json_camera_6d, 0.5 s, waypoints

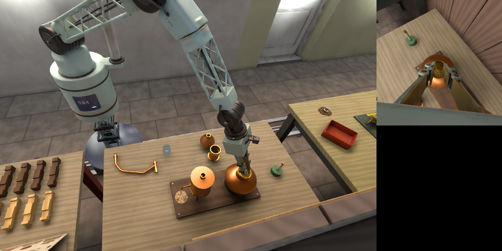R 275 207 920, 33 74 58, -49 66 -57, 27. Base. Camera 1027, 5 -63 -78
{"arm": {"position": [0.275, 0.207, 0.920], "rotation": [0.805, 0.094, -0.585, -0.489, 0.662, -0.567], "gripper": 0.027}, "base": [0.000, 0.000, 0.000]}

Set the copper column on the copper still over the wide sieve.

{"arm": {"position": [0.264, 0.187, 0.911], "rotation": [0.806, 0.094, -0.585, -0.489, 0.662, -0.567], "gripper": 0.027}, "base": [0.000, 0.000, 0.000]}
